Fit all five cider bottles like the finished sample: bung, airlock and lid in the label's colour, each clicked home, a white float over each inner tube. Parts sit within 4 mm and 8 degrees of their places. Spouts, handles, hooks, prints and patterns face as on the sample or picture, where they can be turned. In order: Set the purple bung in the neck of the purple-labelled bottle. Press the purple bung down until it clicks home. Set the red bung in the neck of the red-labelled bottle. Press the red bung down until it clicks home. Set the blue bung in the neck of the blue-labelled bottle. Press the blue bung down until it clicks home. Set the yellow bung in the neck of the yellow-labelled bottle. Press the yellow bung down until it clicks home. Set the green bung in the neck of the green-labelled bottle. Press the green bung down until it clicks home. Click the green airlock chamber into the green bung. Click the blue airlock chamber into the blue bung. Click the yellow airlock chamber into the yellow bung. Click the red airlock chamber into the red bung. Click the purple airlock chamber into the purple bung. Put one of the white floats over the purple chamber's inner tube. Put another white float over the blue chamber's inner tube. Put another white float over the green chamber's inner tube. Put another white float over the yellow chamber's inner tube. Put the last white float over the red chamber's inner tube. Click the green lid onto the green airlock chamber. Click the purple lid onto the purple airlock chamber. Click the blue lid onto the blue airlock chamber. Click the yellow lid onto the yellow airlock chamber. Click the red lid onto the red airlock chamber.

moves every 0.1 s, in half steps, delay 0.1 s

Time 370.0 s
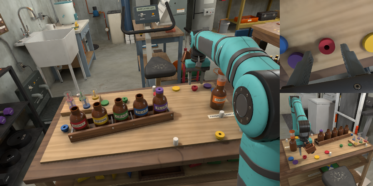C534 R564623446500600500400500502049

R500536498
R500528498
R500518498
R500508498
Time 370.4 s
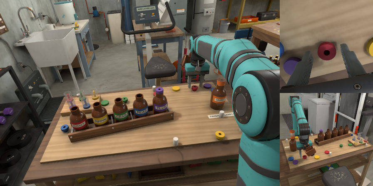C534 R564629446500600500400500502049

hold
hold
R500498498500498500460
R500498498500498500460
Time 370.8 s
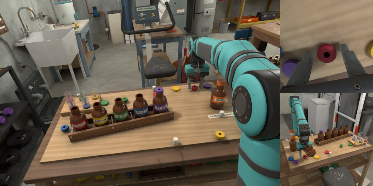C534 R564630446500600500400500502049

R500498498500500500461
hold
R500496498
R500486498
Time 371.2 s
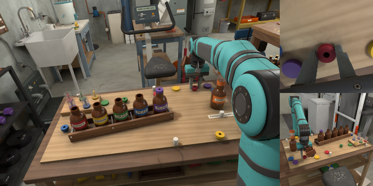C534 R564630446500600500400500502031

R496474497
R487458492500498500500
R470446485500496500500
R442438470500494500500
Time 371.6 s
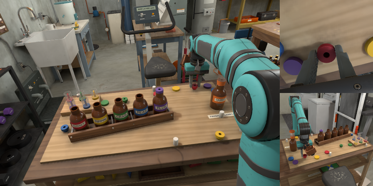C534 R563627446500600500400500502031

R414434458500490500500
R389438446500488502500
R378442440500488502500
R372448437500488502500
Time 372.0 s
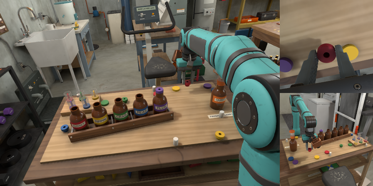C534 R550617440501600500400501496031

R370452437500486500500
R370454437500484500500
R371458435500484502500
R371458435500484502500
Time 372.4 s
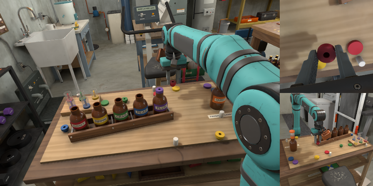C534 R530610430501600500401501489031

R371458435500484502500
R371458435500482502500
R371458435500482502500
R370458437500482502500
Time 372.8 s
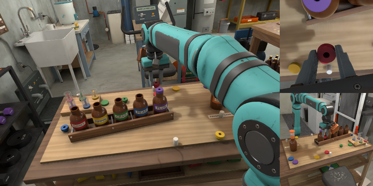C534 R509603420501600500402501480031

R368460436500482502500
R368458436500482502500
R369458434500482502500
R371458435500484500500
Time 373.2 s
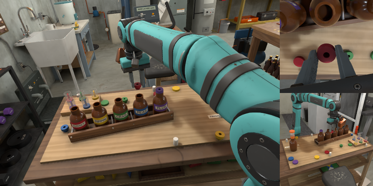C534 R488597410500600500405500470031

R371458435500484500500
R370458437500484502500
R371460435498484502500
R371462435498484502500
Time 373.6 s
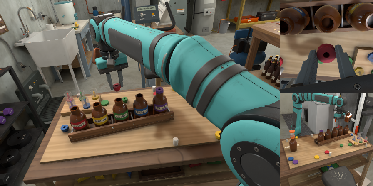C534 R467591400501600500408501461031

R369464434500486502500
R369468434500486502500
R372472437500488502500
R384484443500490500500
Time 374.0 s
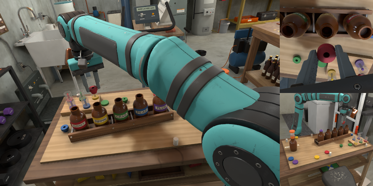C534 R446586390500600500411500454031

R399496449500492500500
R427508462
R455516475500496502500
R480514487
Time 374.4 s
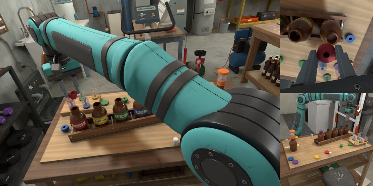C534 R431586382501600500413501450031

hold
hold
R500498498
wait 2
R502510498
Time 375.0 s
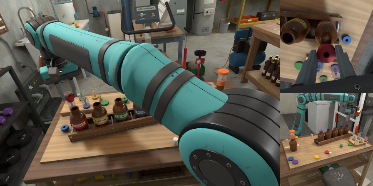C534 R429587382500600500414500449031

R502522498
R502540498
R500550498
R503546496500508500500
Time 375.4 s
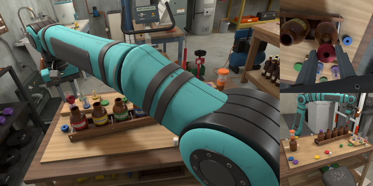C534 R429590382500600500414500449031

R503536496500516500500
R503520496500530500500
R502510498500540500500
R500504498500548500500
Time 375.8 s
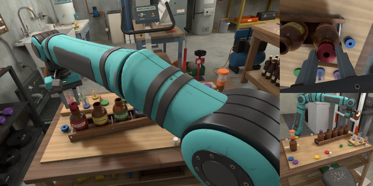C534 R429597382500600500410500456031

R500504498500552500500
R500506498500554500500
R500508498500554500500
R500510498500554500500
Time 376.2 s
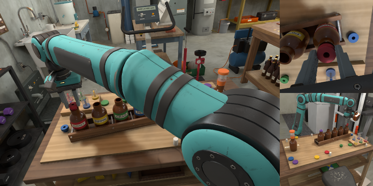C534 R429597382500600500402500481031

R500512498500552500500
R500514498500552500500
R500516498500550500500
R500512498500538500500
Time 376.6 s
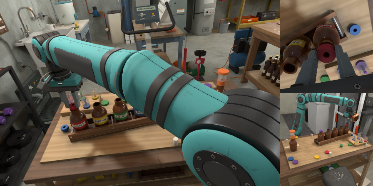C534 R429598382500600500400500510031

hold
hold
hold
hold
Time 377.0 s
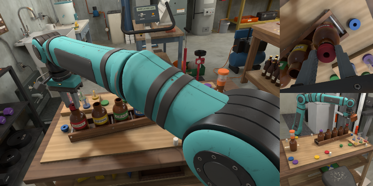C534 R429598382499600500403499526031

R500504498
R502498498498500500510
R502498498498500500509
R502494498
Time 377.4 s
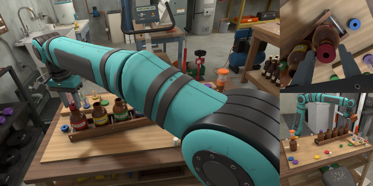C534 R428599382500600500403500526041

R503492496
R503492496
R500482498
R500470498
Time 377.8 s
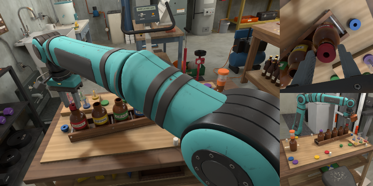C534 R429598382500600499403500526040

R500470498
hold
hold
hold
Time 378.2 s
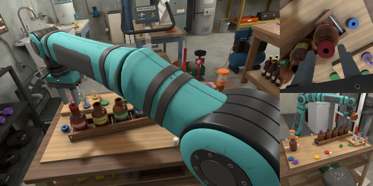C534 R428595382500600499403500526040

R502498498500500500474
hold
hold
hold
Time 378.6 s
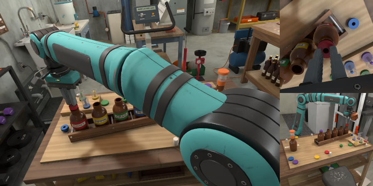C534 R429595382500600499403500526014

hold
R503506496
R503516496
R502530498
R500536498
R500542498
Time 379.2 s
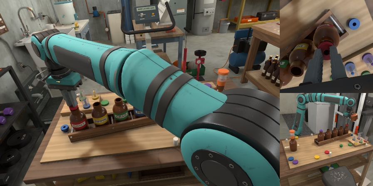C534 R429596382500600500403500526014

R500548498500500498500
R500548498
R500498498502500502500
hold
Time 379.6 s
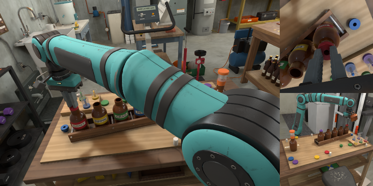C534 R429598382500600500403500526014

hold
hold
R500498498500500500500
R500496498
R500486498
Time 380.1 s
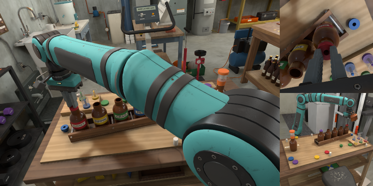C534 R429597382499600500403499526014

R498474500500498498500
R486462502500488498500
R469458505500474500500
R442466511500454500500
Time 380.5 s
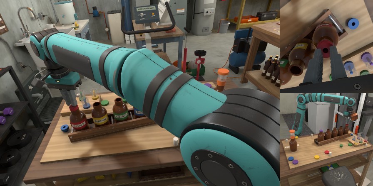C534 R428595382500600500403500525014

R421482516500436500535
R414512517500422500500
R423544514500414500500
R444570509500410502500
